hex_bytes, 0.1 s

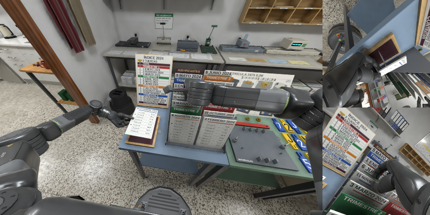R 127 344 432, 5 93 37, 14 -37 92, 14, tips 15 32 124, 24 61 125, 7 62 126, -10 40 66, -21 39 60. L -177 520 414, 98 -15 -16, -14 -99 7, 0, tips 15 -39 125, 24 -53 125, 6 -54 125, -11 -43 56, -22 -42 51. Base. Head 8 45. Camera 600, 0 71 70, 100 0 0

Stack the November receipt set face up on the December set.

7FE7EB821800800800D8B8008008008008008008008008008008008008008008008037DB7F97F08027FEFE6800800800800800800800800800800800800800800800800800800800800
